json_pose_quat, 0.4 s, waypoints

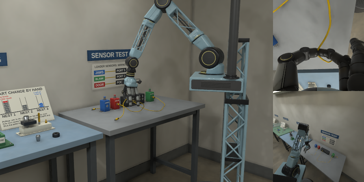R 635 14 981, 12 2 -99, -75 66 -8, 0, tips 0 -11 157, 30 98 175, 0 6 158, -30 94 177. Base. Camera 3 1891 1397, 28 -94 -17, -96 -29 0
{"arm": {"position": [0.635, 0.014, 0.981], "rotation": [0.058, -0.411, 0.910, -0.017], "gripper": 0.000, "thumb": [0.000, -0.011, 0.157], "index": [0.030, 0.098, 0.175], "middle": [0.000, 0.006, 0.158], "ring": [-0.030, 0.094, 0.177]}, "base": [0.000, 0.000, 0.000]}

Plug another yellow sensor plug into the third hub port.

{"arm": {"position": [0.577, -0.029, 0.903], "rotation": [0.009, -0.365, 0.931, -0.003], "thumb": [0.000, 0.006, 0.145], "index": [0.030, 0.097, 0.176], "middle": [0.000, -0.021, 0.138], "ring": [-0.030, 0.095, 0.176]}}
